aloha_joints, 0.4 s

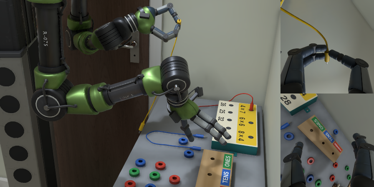R joints 8 -11 122 25 -105 40, 477 -231 142, 61 -9 -79, 50 -72 47, 126, tips 0 -75 146, 12 74 147, -12 74 147. L joints -63 -22 134 68 72 115, 416 28 404, 99 -14 -9, 16 58 80, 5, tips 0 11 128, 12 -9 130, -12 -11 130. Torso joints 695. Base. Camera 294 -1109 713, -1 90 -44, 100 1 0
[-1.098, -0.378, 2.336, 1.191, 1.256, 2.006, 0.04, 0.000, 0.011, 0.128, 0.012, -0.009, 0.130, -0.012, -0.011, 0.130, 0.137, -0.191, 2.137, 0.439, -1.824, 0.696, 1.00, 0.000, -0.075, 0.146, 0.012, 0.074, 0.147, -0.012, 0.074, 0.147, 0.695, 0.000, 0.000, 0.000]

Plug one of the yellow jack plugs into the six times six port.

[-1.039, -0.399, 2.262, 0.840, 1.132, 2.084, 0.00, 0.000, 0.003, 0.123, 0.012, -0.002, 0.126, -0.012, -0.004, 0.126, 0.137, -0.191, 2.138, 0.439, -1.824, 0.696, 1.00, 0.000, -0.075, 0.146, 0.012, 0.074, 0.147, -0.012, 0.074, 0.147, 0.695, 0.000, 0.000, 0.000]
